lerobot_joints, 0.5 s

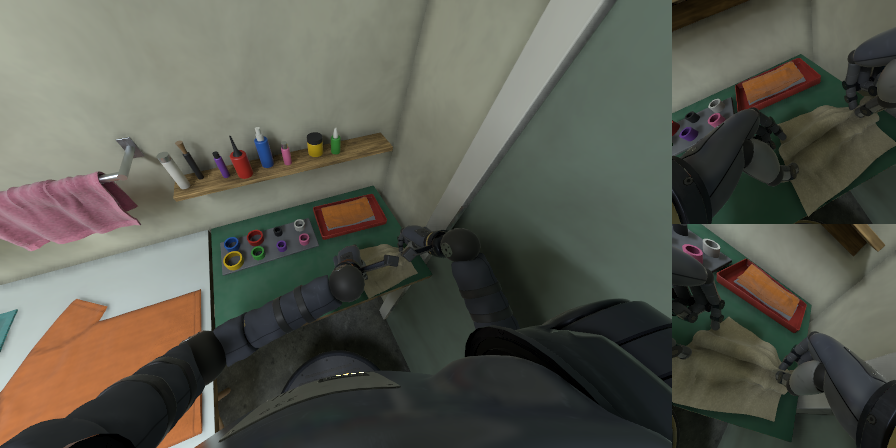R joints -16 21 10 127 26 -75 4, 400 -293 52, -1 7 -100, 100 5 -1, 0, tips 15 45 123, 16 59 124, 7 45 62, -10 43 56, -22 42 51. L joints 27 3 -75 101 -6 -80 88, 388 -158 37, -1 -36 -93, -100 -3 2, 26, tips 15 -18 124, 15 -75 125, 6 -44 74, -9 -40 66, -21 -39 59. Torso joints 730. Base. Camera 122 -17 652, 58 -14 -81, -23 -97 0
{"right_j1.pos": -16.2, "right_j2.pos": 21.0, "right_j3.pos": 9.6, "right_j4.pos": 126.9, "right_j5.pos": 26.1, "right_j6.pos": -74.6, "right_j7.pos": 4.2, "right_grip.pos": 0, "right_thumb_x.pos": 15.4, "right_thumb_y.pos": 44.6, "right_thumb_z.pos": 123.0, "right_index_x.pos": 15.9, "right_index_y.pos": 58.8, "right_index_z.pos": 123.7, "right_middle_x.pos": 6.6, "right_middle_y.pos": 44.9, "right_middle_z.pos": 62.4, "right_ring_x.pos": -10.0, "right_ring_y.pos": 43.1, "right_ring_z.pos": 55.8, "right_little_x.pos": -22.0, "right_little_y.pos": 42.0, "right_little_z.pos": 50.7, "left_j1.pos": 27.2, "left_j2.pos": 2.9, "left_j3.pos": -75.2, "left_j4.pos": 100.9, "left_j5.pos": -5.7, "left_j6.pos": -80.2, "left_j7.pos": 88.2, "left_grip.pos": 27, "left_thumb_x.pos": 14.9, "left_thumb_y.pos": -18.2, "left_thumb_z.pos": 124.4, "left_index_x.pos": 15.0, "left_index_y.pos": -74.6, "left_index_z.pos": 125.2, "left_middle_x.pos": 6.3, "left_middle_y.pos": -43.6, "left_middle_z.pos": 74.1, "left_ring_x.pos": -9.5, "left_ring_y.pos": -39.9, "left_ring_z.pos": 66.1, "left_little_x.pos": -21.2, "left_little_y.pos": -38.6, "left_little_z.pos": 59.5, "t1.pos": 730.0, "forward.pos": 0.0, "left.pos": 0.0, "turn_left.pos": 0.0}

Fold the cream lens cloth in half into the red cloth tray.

{"right_j1.pos": -16.2, "right_j2.pos": 21.0, "right_j3.pos": 9.6, "right_j4.pos": 126.9, "right_j5.pos": 26.1, "right_j6.pos": -74.6, "right_j7.pos": 4.2, "right_grip.pos": 0, "right_thumb_x.pos": 18.0, "right_thumb_y.pos": 64.1, "right_thumb_z.pos": 113.8, "right_index_x.pos": 19.3, "right_index_y.pos": 42.0, "right_index_z.pos": 116.4, "right_middle_x.pos": 6.6, "right_middle_y.pos": 44.9, "right_middle_z.pos": 62.4, "right_ring_x.pos": -10.2, "right_ring_y.pos": 43.3, "right_ring_z.pos": 55.7, "right_little_x.pos": -21.6, "right_little_y.pos": 42.0, "right_little_z.pos": 50.6, "left_j1.pos": 26.9, "left_j2.pos": 2.7, "left_j3.pos": -75.1, "left_j4.pos": 99.1, "left_j5.pos": -6.5, "left_j6.pos": -78.8, "left_j7.pos": 88.9, "left_grip.pos": 8, "left_thumb_x.pos": 15.4, "left_thumb_y.pos": -28.3, "left_thumb_z.pos": 123.4, "left_index_x.pos": 15.6, "left_index_y.pos": -63.4, "left_index_z.pos": 124.2, "left_middle_x.pos": 6.3, "left_middle_y.pos": -43.6, "left_middle_z.pos": 73.2, "left_ring_x.pos": -10.1, "left_ring_y.pos": -40.4, "left_ring_z.pos": 64.9, "left_little_x.pos": -21.1, "left_little_y.pos": -39.1, "left_little_z.pos": 58.5, "t1.pos": 730.0, "forward.pos": 0.0, "left.pos": 0.0, "turn_left.pos": 0.0}
